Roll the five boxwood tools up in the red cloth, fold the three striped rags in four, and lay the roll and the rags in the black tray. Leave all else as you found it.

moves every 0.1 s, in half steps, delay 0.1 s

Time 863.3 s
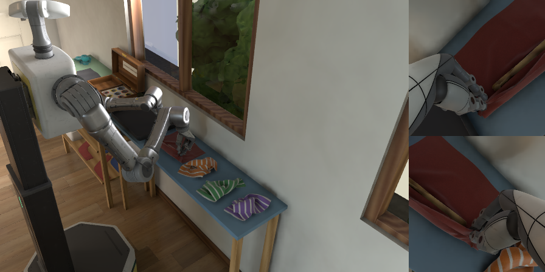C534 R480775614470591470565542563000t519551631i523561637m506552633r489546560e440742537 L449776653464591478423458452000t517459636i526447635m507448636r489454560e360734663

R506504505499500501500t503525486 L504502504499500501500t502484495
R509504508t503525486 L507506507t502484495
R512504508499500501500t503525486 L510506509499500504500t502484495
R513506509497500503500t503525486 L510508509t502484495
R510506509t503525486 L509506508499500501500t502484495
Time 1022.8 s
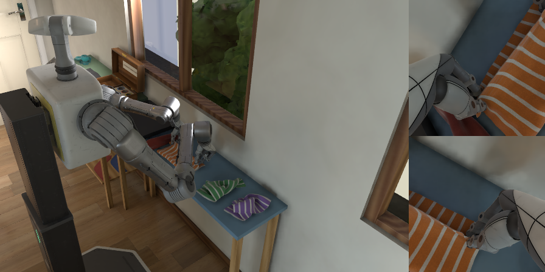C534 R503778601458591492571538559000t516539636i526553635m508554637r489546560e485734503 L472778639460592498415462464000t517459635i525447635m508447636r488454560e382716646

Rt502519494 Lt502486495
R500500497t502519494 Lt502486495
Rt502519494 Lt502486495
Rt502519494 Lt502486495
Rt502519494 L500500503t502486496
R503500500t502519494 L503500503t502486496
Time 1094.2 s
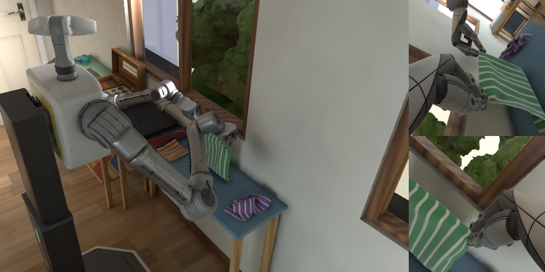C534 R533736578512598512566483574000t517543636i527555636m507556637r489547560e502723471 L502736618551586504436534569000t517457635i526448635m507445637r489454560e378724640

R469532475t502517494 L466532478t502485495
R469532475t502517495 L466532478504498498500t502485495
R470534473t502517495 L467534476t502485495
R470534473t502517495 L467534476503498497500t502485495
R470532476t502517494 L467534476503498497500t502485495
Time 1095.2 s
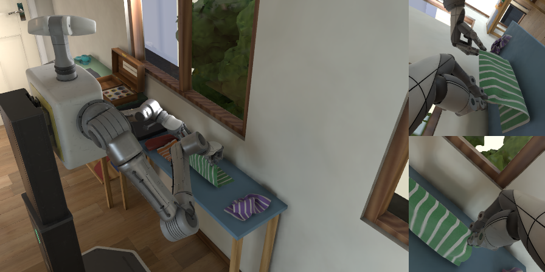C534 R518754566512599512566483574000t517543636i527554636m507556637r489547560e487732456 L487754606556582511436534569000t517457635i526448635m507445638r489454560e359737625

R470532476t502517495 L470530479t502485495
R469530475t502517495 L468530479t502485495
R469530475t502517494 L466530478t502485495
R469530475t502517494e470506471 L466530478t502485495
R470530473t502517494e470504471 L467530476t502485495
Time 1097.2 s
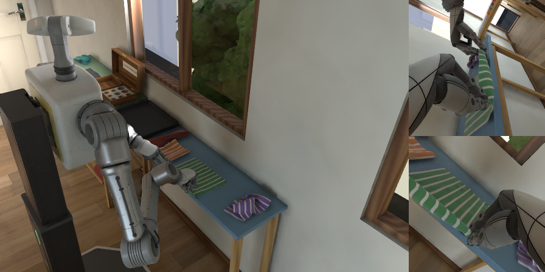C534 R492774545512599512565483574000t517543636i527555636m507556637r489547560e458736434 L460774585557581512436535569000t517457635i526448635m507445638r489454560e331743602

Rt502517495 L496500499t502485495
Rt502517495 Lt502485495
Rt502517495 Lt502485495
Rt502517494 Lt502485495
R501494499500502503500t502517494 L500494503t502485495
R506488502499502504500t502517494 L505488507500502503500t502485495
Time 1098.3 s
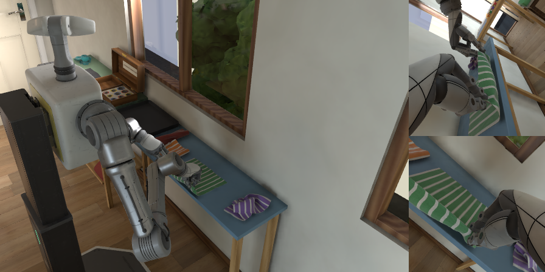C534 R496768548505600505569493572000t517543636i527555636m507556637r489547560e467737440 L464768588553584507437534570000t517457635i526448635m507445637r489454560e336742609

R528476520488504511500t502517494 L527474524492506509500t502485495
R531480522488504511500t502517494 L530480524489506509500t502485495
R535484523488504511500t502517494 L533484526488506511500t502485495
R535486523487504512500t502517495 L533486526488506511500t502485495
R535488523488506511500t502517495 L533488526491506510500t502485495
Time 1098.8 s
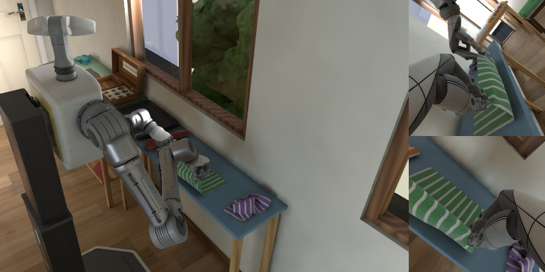C534 R504763554496600495571507570000t517543636i527554636m507556637r489547560e479736453 L472764594546589496438535570000t517457635i526448635m507445637r489454560e348737623

R536494526488506511500t502517495 L534492528491508510500t502485495
R537500525488506511500t502517494 L534498528489506509500t502485495
R537506525488504511500t502517494 L534504528491506508500t502485495
R537510525489504509500t502517494 L536510526491506508500t502485495
R537514525491504510500t502517494 L536512526491506508500t502485495e552482520
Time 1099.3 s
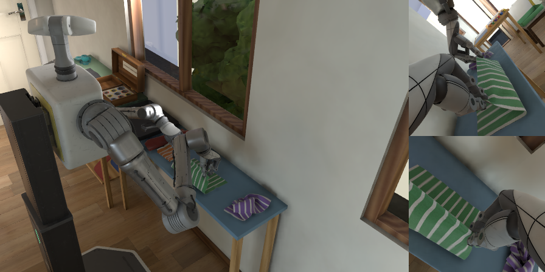C534 R513764560486598483573522565000t517543636i527554636m507556637r489547560e488734467 L481764601539591486440537571000t517457636i526448635m507445637r489454560e360730635

R533516524491504510500t502517494 L533514524492506509500t502485495
R530518521492504509500t502517494 L530516521492508509500t502485495
R528518517492504506500t502517494 L525516520494508510500t502485495
R525518514492504506500t502517494 L524518518492508512500t502484495
R522520514495504506500t502517494 L522520514492508512500t502485495
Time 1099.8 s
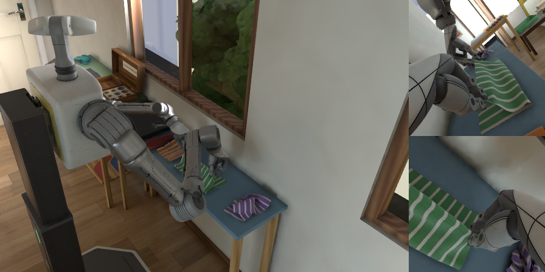C534 R521768566478594475573533560000t517543636i527554636m507556636r489547560e493731478 L489768606530592477441537572000t517457636i526448635m507446637r489454560e373726639

R521522513496504504500t502518495 L521518513492508509500t502485495
R518522510497502503500t502518495 L518518513495506506500t502484495
R515520508497502503500t502518494 L515518510t502484495
R512520508t502517494 L512518508500502503500t502485494
R512520508t502517494 L510516509t502485494
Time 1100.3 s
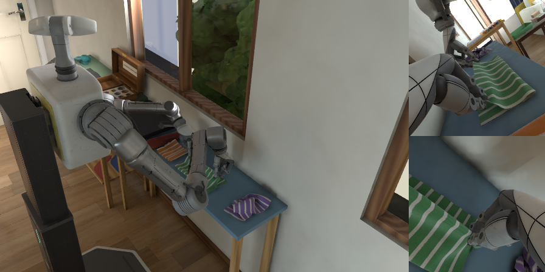C534 R526774569473592472573538557000t517543636i527554636m507556637r489547560e495730484 L494774610524592470443538573000t517457636i526448635m507446637r489454560e383724639

R510518506501500499500t502518494 L509516508t502485494
R507516504t502518494 L507514507t502484495
R506512502t502518494 L506510505t502484495
Rt502518494 Lt502484495
R500502500t502518494 L500500500t502484495
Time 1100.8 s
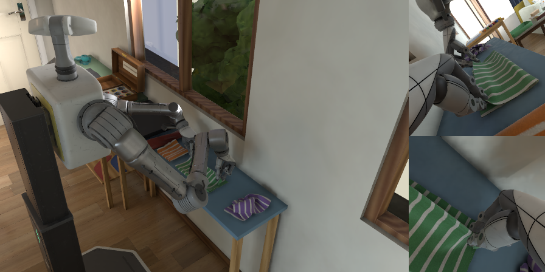C534 R528778571474592472573538557000t517542636i527554636m507556636r489547560e495730486 L497778612523593470443538573000t517458635i526448635m507446637r489454560e388724637

Rt502518494 Lt502484495
Rt502518494 Lt502484495
Rt502518494 Lt502484495
R500500497503500500500t502514495i497495498m500494497r500499501 L499498499501500501500t501487495i498504498m499506496r500500501
R500500497504500498500t500502498i499505501m500504499r500498505 L499496499504500504500t500498498i499495501m500497498r500502505
R498500496505500494500t498489498i501515500m500515499r500498507 L499496499510500506500t499508499i501486501m500487499r500502509
R498500496508500491500t498486499i500518501m500517500r500497508 L497496497515500510500t498510499i500483501m500485499r500500507
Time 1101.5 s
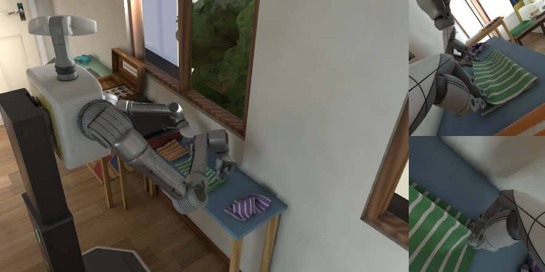C534 R528778571475593473573537558000t517542636i526554636m507556636r489546562e495730486 L497778612522593472443536573000t517458635i526448635m507445636r489454562e389723637

R499498499512500489500t498485499i500517499m500514500r500499507 L498496496519500514500t498511500i500485500r500501506
R499500499513502488500t499493500i499509499m500506500e490508475 L501496496524500518500t499506500i499492499
R499500499516502485500r500500502 L501498496525500520500t500502500i500498499
R499500499516500485500 L501496496527500521500
R500500500516500485500 L500498497527500521500
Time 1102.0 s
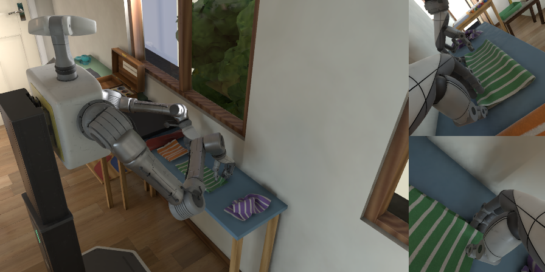C534 R529779571484597483577523560030t515527634i526574635m507574635r489544571e492732479 L497778612509599489439514578023t515469634i525430635m507430635r489457571e393719640

R500500500516500485500 L500496497528500520500
R501502501515500486500 L499498499525500517500
R503502500513500488500 L499498499521500516500
R504500501509502490500 L499498501516500512500
R504500501507500493500 L497498503512500508500
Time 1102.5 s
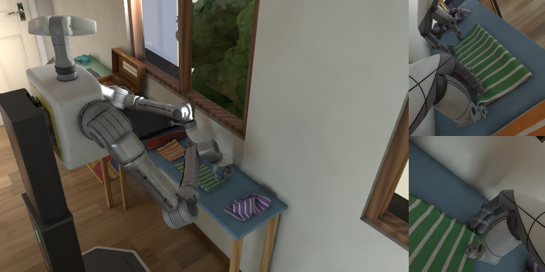C534 R530779572497600497578505562030t515528634i526574635m507574635r489543571e487735473 L496778613491599511439486578022t515469634i526430635m507430635r489457571e401714640

R506498505504500496500 L495498503506502505500
R507498507 L492498503
R512498511 L492498506500500500500
R516500512 L492498509
R518500513 L492498509
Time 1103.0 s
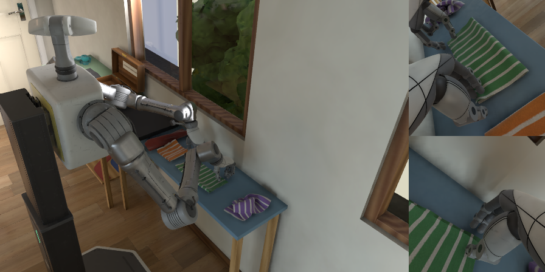C534 R533779574500600500579500562030t515528634i526574635m507574635r489543571e487736474 L495778614487598516440479577022t515469634i526430635m507430635r489457571e403713640

R519498514 L491498508
R518496513 L492500506
R515496510 L492500506
R510494506 L493492505
R510482504 L493480502499500499500
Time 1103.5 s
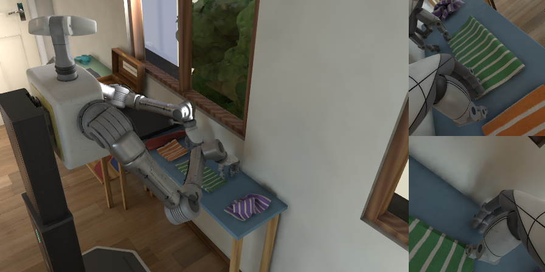C534 R538780577500600500579500562030t515528634i526574635m507574635r489543571e489734478 L493779616487598516440479577022t515469634i526430635m507430635r489457571e401713641

R507470501 L494466500496498496500
R508460499 L493456502494498495500
R506460500e521484503 L493454502494498495500
R504466498 L494462500496498496500
R501478499 L497476500496498499500
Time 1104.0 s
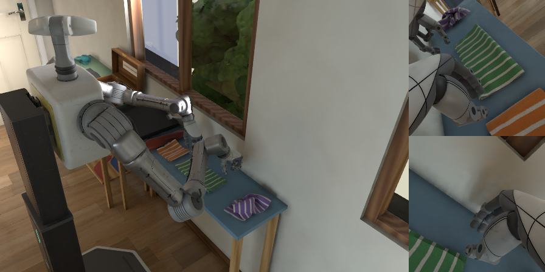C534 R540773578500600500579500562030t515528634i526574635m507574635r489543571e493732478 L492770617490599513438484577022t515469634i526430635m507430635r489457571e397711645

hold
hold
hold
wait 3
L498498496
hold
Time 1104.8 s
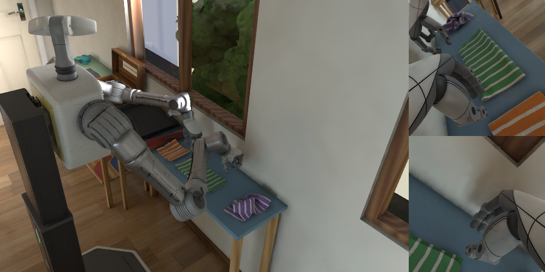C534 R540770578500600500579500562030t515528634i526574635m507574635r489543571e494731478 L492767617491599511438486577022t515469634i526430635m507430635r489457571e397710646

hold
R499496499
R501492493501498501500t500499500i500501500m500501500 L500498497t499504500i500496500m500496500
R505484486 L504496493500500497500t499506500i500494500m500494500
R510476474503496503500 L508492485
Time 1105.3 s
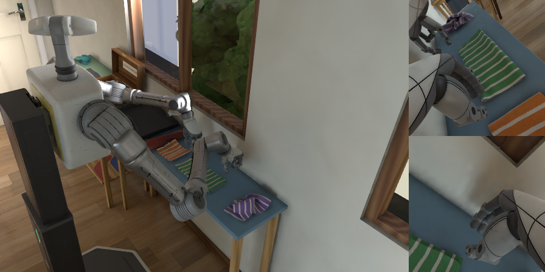C534 R541770578500600500579500562030t515528634i526574635m507574635r489543571e494731478 L492767616491599511438486577024t515470634i526430635m507429635r489457571e397710646

R515466462504492504500 L509490478499500499500
R519462455506490505500 L513490474499500499500
R520460451507492507500 L515490471497500497500
R518464449507492507500 L517492469
R517466451507492507500 L518494468497500497500
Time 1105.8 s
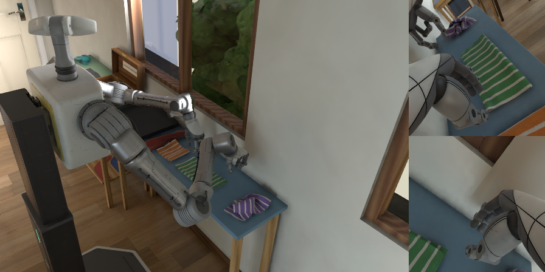C534 R545762569496600504574500567032t515527634i526575635m507575635r489543571e498726467 L496766611492599509437488577034t514475634i526424635m507424635r489457571e400711644

R514470451507492507500 L518496465497500497500
R510474450507492507500 L520496462496500496500
R508476449507490507500 L523496456496498496500
R507478444506490508500 L525498450496498496500
R505478440506492508500 L528498447494498495500
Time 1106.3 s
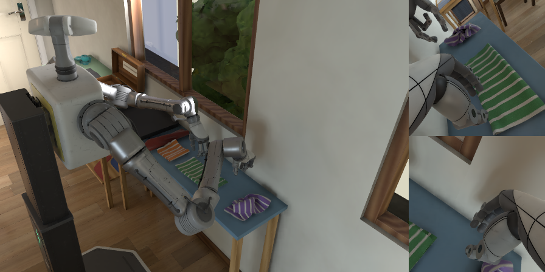C534 R548755556489599511569500573032t515527634i526575635m507575635r489543571e500720452 L502765601495600506437492577034t514475634i526424635m507424635r489457571e405713639

R503478439508492509500 L529498446494498495500
R503478439508492509500 L529498446497496495500
R504480442506492508500 L526498446497496495500
R500484446506492508500 L524498449
R500486449506494508500 L523498453497500497500
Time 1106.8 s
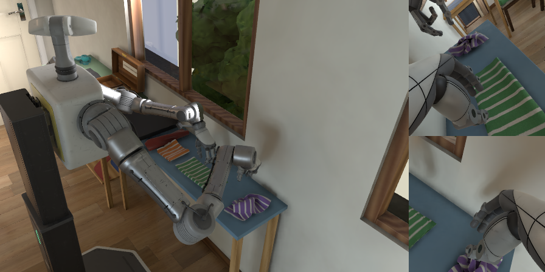C534 R550750540481597516563500578032t515527634i526575635m507575635r489543571e499711437 L510765587498600502435497576034t514475634i526424635m507424635r489457571e412715631

R500490455505496507500 L523502459
R500494460503498505500 L520508459
R501496466502498504500 L520514459
R499498467502498504500 L520518459
R498498472503500503500 L519522461
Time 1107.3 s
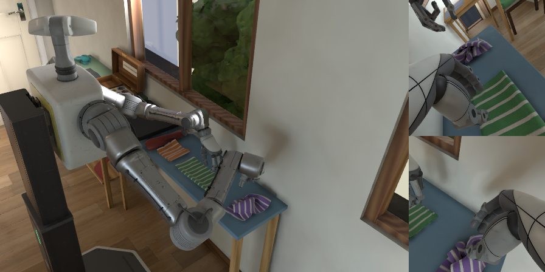C534 R551748529475595519560500580032t515527634i526575635m507575635r489543571e497705427 L517767576499600501435499576034t514475634i526424635m507424635r489457571e419716623

R500498473 L518524462
R500496476501500501500 L515524468
R497498479 L513520474
R498500485500500503500 L509516481
R498498490 L503510487
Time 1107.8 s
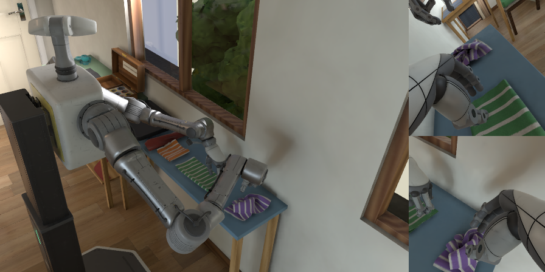C534 R551748522473594520560500580032t515527634i526575635m507575635r489543571e495702422 L522773566499600501435499576034t514475634i526424635m507424635r489457571e425717614

L500504494
hold
hold
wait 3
L496496502
hold
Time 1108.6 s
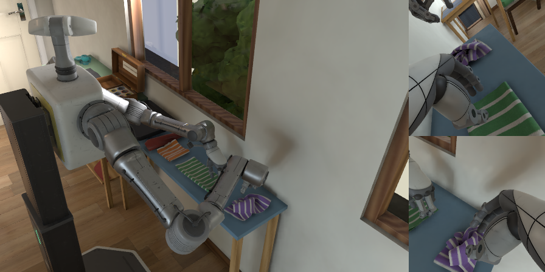C534 R551748521472594520560500580032t515527634i526575635m507575635r489543571e495701421 L523775565499600501435499576034t514475634i526424635m507424635r489457571e426717612

hold
hold
L500502500
L499508499
L499516499
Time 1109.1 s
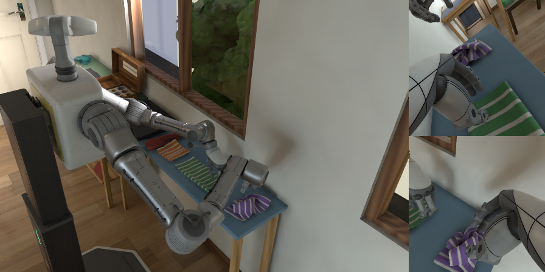C534 R551748521472594520560500580032t515527634i526575635m507575635r489543571e495701421 L523775565499600501435499576034t514475634i526424635m507424635r489457571e426717612

L497520497
L500522497
L500520497
L500516497
L497512497
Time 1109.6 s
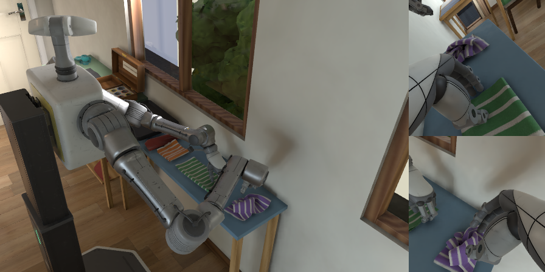C534 R551748521472594520560500580032t515527634i526575635m507575635r489543571e495701421 L524781564499600501435499576034t514475634i526424635m507424635r489457571e426718609

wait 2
Lt500499500
hold
Lt501497500i500501500m500502500
L495504503t501494500i500504500m500505500
L493504505
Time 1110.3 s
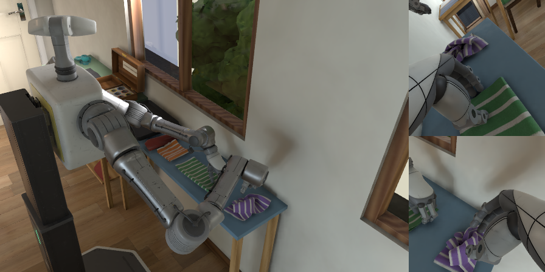C534 R551748521472594520560500580032t515527634i526575635m507575635r489543571e495701421 L524782564499600501435499576034t514475634i526425635m507425635r489457571e426718609

L492504506i500504500m500505500
L493504505t501494500i500504500m500505500
L493504505i500504500m500505500
L492504506t501495500i500504500m500505500
L490504505t501494500i500505500m500505500
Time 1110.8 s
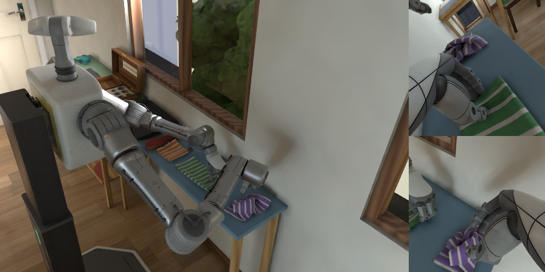C534 R551748521472594520560500580032t515527634i526575635m507575635r489543571e495701421 L523781565499600501435499576021t515469635i526431635m507433635r489457571e426719610

L490504505t501495500i500505500m500505500
L490504505t501495500i500505500m500505500
Lt501495500i500505500m500506500
L493504502t501495500i500505500m500506500
Lt501495500i500506500m500506500
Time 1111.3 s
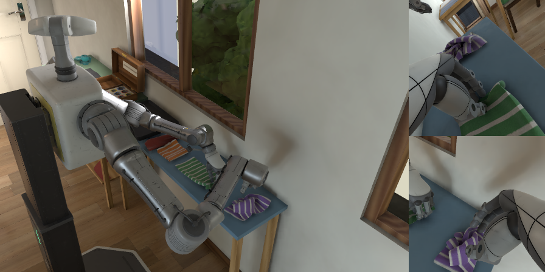C534 R551748521472594520560500580032t515527634i526575635m507575635r489543571e495701421 L522781566500600501435499576008t516463635i526438636m507440636r489457571e424719611

Lt501493500i499507500m499507499
Lt500498499i499508499m499508498
Li499509498m499504498
Lt502489497i499507498m500506497
Lt502484496i498507497m499507496r500500498
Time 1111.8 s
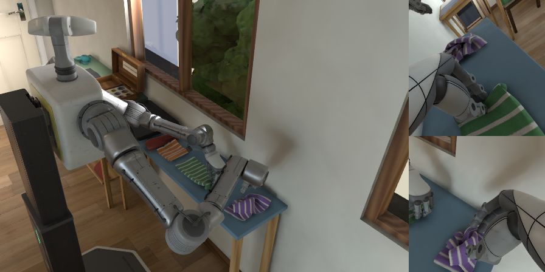C534 R551748521472594520560500580032t515527634i526575635m507575635r489543571e495701421 L522781566500600501435499576005t516465635i527443637m507444637r489457571e424719611

L495506503t503480495i497508497m499509496r500500497
Lt502481495r500500497
Lt502481495r500500497
L495504503t502482494r500500497
L495498503t502482494r500500497
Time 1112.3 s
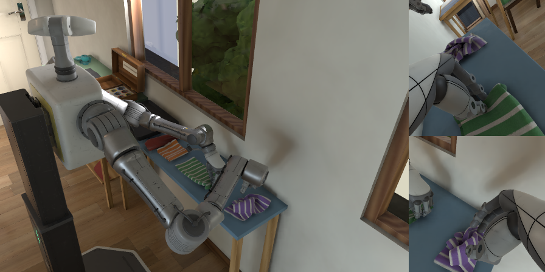C534 R551748521472594520560500580032t515527634i526575635m507575635r489543571e495701421 L522781566500600501435499576003t516463636i526444636m507444637r489457567e424719611

L495490503t502482494r500500497
L496480502t502483495r500499497
L495474503t502484495r500499497
L493470505t502485495
L493470505t502485495r500499498
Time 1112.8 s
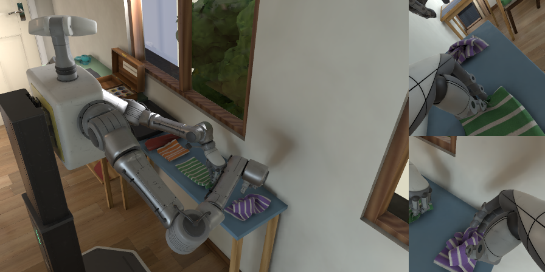C534 R551748521472594520560500580032t515527634i526575635m507575635r489543571e495701421 L521777567499600501435499576000t517460635i526444636m507446636r489456562e424719613

L492470506t502485495
L492476506t502485495r500498499
L492482506t502485495
L495486503t502485495
Lt502485495
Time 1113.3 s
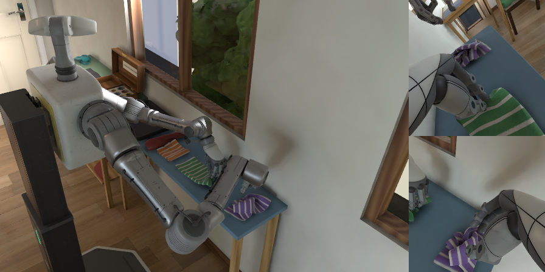C534 R551748521472594520560500580032t515527634i526575635m507575635r489543571e495701421 L520771568500600501435499576000t517460635i526444636m507446636r489454561e422718616

Lt502485495
Lt502485495
Lt502485495
L493492505499500499500t502485495
L487482512496500496500t502485495
L479472524491500492500t502485495
